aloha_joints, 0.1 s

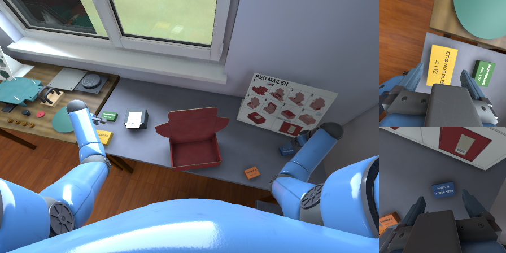R joints 50 19 81 8 -95 -56, 420 -573 92, 17 2 -99, 13 -99 0, 92. L joints 29 29 65 -11 -85 50, 551 529 92, 4 25 -97, 98 -18 0, 94. Torso joints 717. Base. Head -2 59. Camera 98 -3 867, 51 -2 -86, -4 -100 0
[0.510, 0.509, 1.134, -0.197, -1.483, 0.877, 1.00, 0.876, 0.333, 1.422, 0.147, -1.663, -0.982, 0.97, 0.717, 0.000, 0.000, 0.000, -0.040, 1.035]

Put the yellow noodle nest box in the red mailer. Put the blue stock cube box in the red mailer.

[0.513, 0.521, 1.028, -0.198, -1.389, 0.884, 1.00, 0.875, 0.335, 1.370, 0.146, -1.614, -0.987, 0.94, 0.717, 0.000, 0.000, 0.000, -0.040, 1.035]
